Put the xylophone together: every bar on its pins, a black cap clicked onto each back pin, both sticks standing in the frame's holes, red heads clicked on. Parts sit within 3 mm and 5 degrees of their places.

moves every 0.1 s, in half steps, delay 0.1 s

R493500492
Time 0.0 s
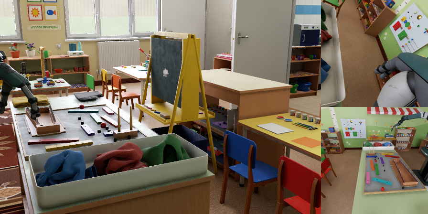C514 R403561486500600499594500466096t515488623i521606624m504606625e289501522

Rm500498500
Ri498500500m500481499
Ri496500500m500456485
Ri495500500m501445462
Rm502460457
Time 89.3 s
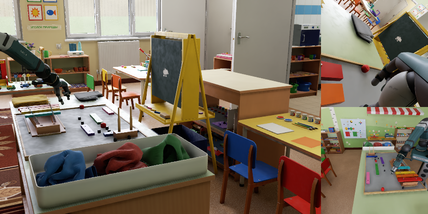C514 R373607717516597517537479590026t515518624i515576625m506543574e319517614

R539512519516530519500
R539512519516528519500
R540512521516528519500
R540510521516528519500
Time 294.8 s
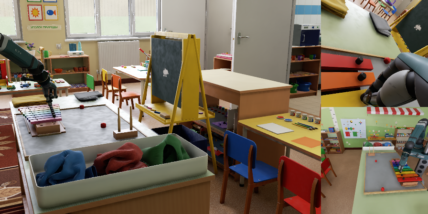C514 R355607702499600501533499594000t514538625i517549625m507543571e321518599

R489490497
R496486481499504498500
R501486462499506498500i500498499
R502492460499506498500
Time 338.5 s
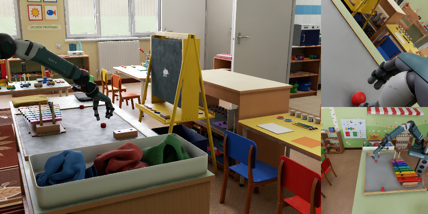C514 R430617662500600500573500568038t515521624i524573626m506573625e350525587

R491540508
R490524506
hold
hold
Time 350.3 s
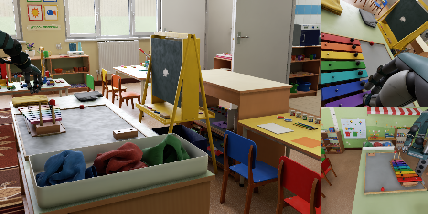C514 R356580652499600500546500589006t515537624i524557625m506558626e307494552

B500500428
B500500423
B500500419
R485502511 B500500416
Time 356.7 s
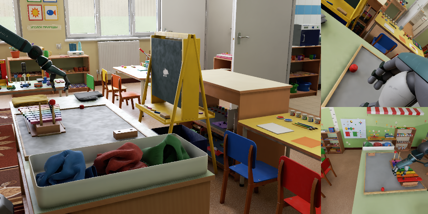C514 R363597736497600506596501528037t515521624i524573625m506573625e262502687

R571556542509504499500
R570556540510504501500
R567554540508504502500
R563552537507504500500
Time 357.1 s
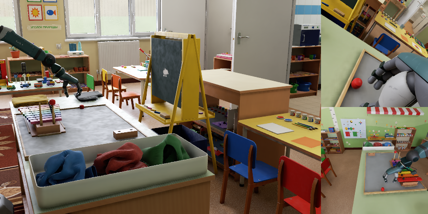C514 R376608747496599511597501525037t515521624i524573625m506573625e277514695

R551540528507502500500
R535528517506502499500
R520512502
hold
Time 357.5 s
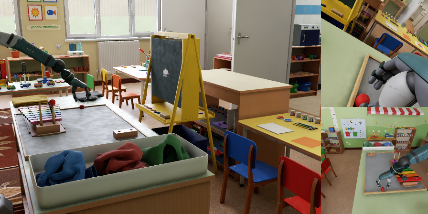C514 R383615754496599514597501523037t515521624i524573625m506573625e284522700

hold
hold
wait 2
R503502482
R504502479
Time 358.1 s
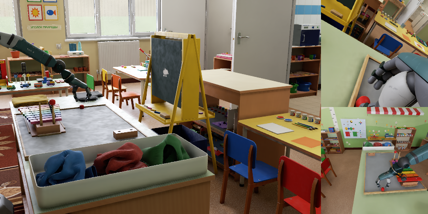C514 R384615754497599514597500523037t515521624i524573625m506573625e284522699

R503500477
R502500476
R502500476
R503500477
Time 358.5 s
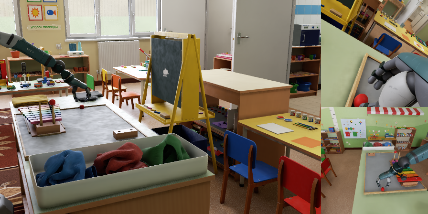C514 R384615752497599514597500522037t515521624i524573625m506573625e284521699

R505500481
hold
hold
R503500485
R501508486t501501500i499499500m500499500
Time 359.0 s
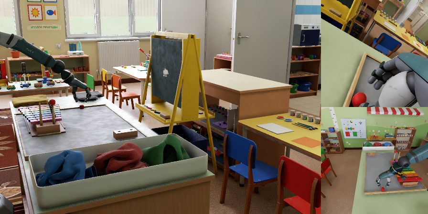C514 R384615751497599513597500522037t515521624i524573625m506573625e284521699

R501526490
R500542493t500501500i500499500
R502544492
R502534487
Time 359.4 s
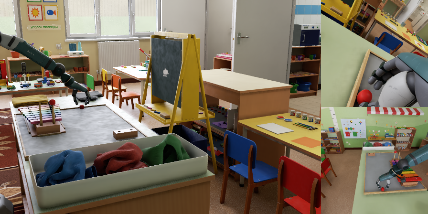C514 R383621752497599514597500522035t515522624i524572625m506572625e286524700

R503520485
hold
R504500486
hold
Rt500505500i500495500m500495500
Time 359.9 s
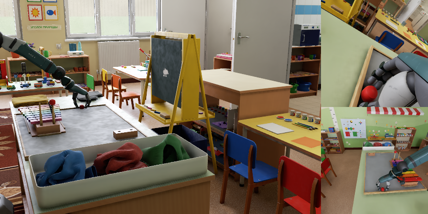C514 R383624752497599514597500522035t515522624i524572625m506572625e286525700

hold
Rt500505500i500495500m500495500
Rt500504500i500495500m500495500
Rt500504500i500495500m500495500
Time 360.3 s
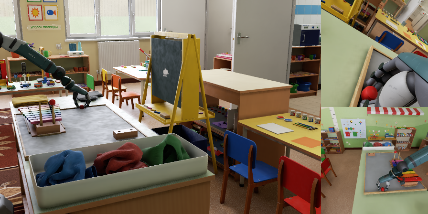C514 R383624752497599514597500522023t515527624i524566625m506566625e286525700

Rt500504500i500495500m500495500
Rt500501500i499500500m500499500
Rt500507498i499498499m500497498
Rt501514496i499495498m500494497
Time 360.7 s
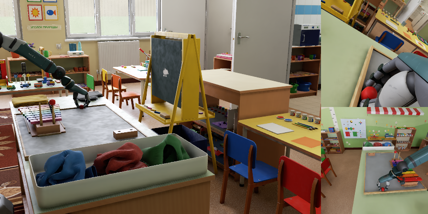C514 R383624752497599514597500522021t515528625i524564625m506564626e286525700

Rt502519494i499491497m500491496
hold
Rm499491497
hold
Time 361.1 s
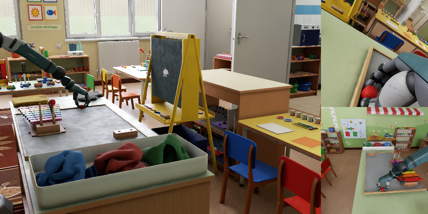C514 R383624752497599514597500522018t515530624i524563625m506564625e286525700

hold
R501478474
R498456457500502500500
R491448422503508501500
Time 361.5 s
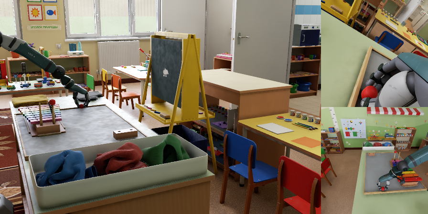C514 R383619750497599513598500522018t516530624i524563625m506563625e285522699

R489458393503514501500
R486466376501516502500
R485466372501516502500
R484466370501516502500
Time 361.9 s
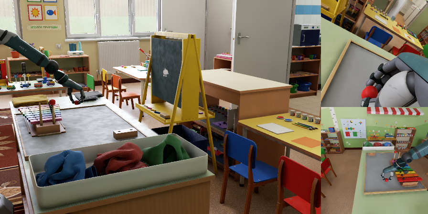C514 R380611730499599514599500511018t516530624i524563625m506563625e278512689

R485466367501516502500
R485466367501518502500
R485466367503518501500
R484466366503518501500t500517495
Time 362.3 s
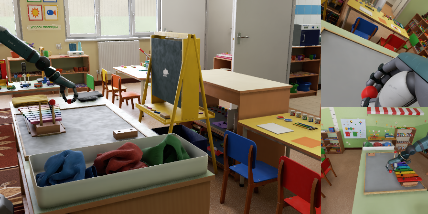C514 R376604708500599514600500497018t516530624i524563625m506563625e270506681

R483466364501518502500
R482466362501520502500
R481466361503520501500
R480466359502520499500
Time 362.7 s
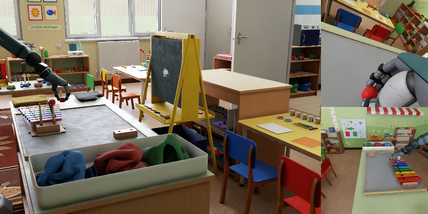C514 R372597686502599514598500482018t515530624i524563625m506563625e263501674

R479466357502520499500
R479466357503520501500
R477466358503522501500
R476466356503522501500
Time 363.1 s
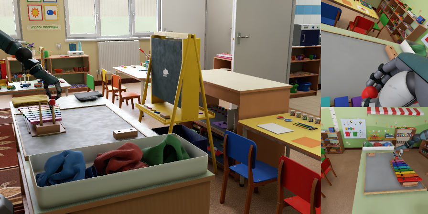C514 R369590664505599514594500467018t515530624i524563625m506563625e257499669

R473466356502520499500
R472468357502520499500
R471472364502518499500
R477494389502514499500
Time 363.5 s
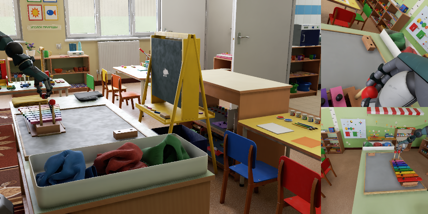C514 R365583643507599513588500452018t515530624i524563625m506563625e253498665

R481514416502508499500
R484518445
R486508460
hold
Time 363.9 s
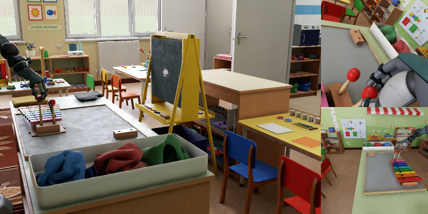C514 R364585636507599512586500449018t515530624i524563625m506563625e254498663

hold
R487506470503500498500
R486508471
R487506470504500500500
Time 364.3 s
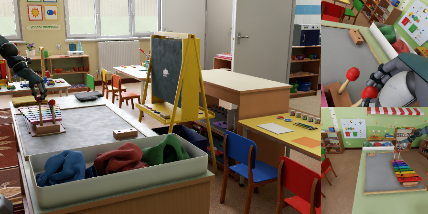C514 R364585636508599512585500448018t515530624i524563625m506563625e254498663

hold
hold
Rt502517495i498491498m500490496
R488504472
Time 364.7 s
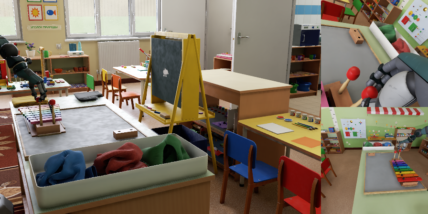C514 R364585636508599513585500448018t515530624i524563625m506563625e254498663

R488506472
R488508472
R488512472
R488516472
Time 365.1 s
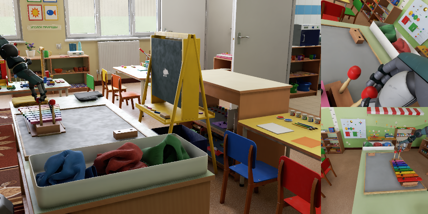C514 R364586636508599513585500448018t515530624i523563625m506563625e254498663

R489522469
R489522469
R489520469
hold
